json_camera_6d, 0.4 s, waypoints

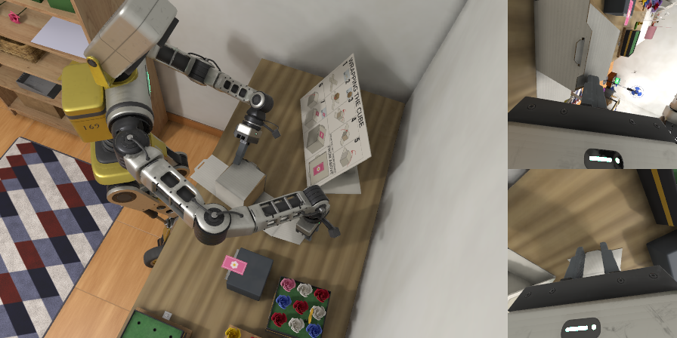R 181 199 1259, 8 56 82, -61 68 -40, 29. L -54 -27 1333, -39 91 12, -32 -1 -95, 0. Base. Camera 1290, 4 -48 -88
{"right": {"position": [0.181, 0.199, 1.259], "rotation": [0.785, 0.472, -0.402, -0.614, 0.678, -0.404], "gripper": 0.029}, "left": {"position": [-0.054, -0.027, 1.333], "rotation": [0.865, 0.404, -0.298, -0.321, -0.012, -0.947], "gripper": 0.000}, "base": [0.000, 0.000, 0.000]}

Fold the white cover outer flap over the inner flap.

{"right": {"position": [0.193, 0.227, 1.288], "rotation": [0.779, 0.439, -0.447, -0.614, 0.678, -0.403], "gripper": 0.044}, "left": {"position": [-0.054, -0.025, 1.336], "rotation": [0.865, 0.404, -0.297, -0.322, -0.005, -0.947], "gripper": 0.000}, "base": [0.000, 0.000, 0.000]}
